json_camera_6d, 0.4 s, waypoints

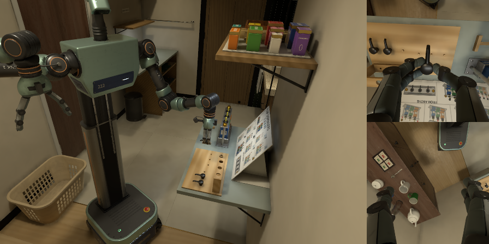R -455 -13 774, -3 86 51, 68 -36 64, 126, tips 0 -75 146, 12 74 147, -12 74 147. L 133 99 1286, -1 87 49, 27 -47 84, 13, tips 0 16 144, 12 -13 146, -12 -16 146. Base. Camera 882, 3 -86 -51
{"right": {"position": [-0.455, -0.013, 0.774], "rotation": [-0.734, -0.362, 0.574, 0.678, -0.357, 0.642], "gripper": 0.126, "thumb": [0.000, -0.075, 0.146], "index": [0.012, 0.074, 0.147], "middle": [-0.012, 0.074, 0.147]}, "left": {"position": [0.133, 0.099, 1.286], "rotation": [-0.962, -0.138, 0.234, 0.272, -0.466, 0.842], "gripper": 0.013, "thumb": [0.000, 0.016, 0.144], "index": [0.012, -0.013, 0.146], "middle": [-0.012, -0.016, 0.146]}, "base": [0.000, 0.000, 0.000]}

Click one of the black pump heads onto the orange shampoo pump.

{"right": {"position": [-0.455, -0.013, 0.774], "rotation": [-0.734, -0.362, 0.574, 0.678, -0.356, 0.643], "gripper": 0.126, "thumb": [0.000, -0.075, 0.146], "index": [0.012, 0.074, 0.147], "middle": [-0.012, 0.074, 0.147]}, "left": {"position": [0.168, 0.030, 1.347], "rotation": [-0.964, -0.152, 0.216, 0.263, -0.478, 0.838], "gripper": 0.000, "thumb": [0.000, -0.006, 0.133], "index": [0.012, 0.006, 0.137], "middle": [-0.012, 0.004, 0.137]}, "base": [0.000, 0.000, 0.000]}
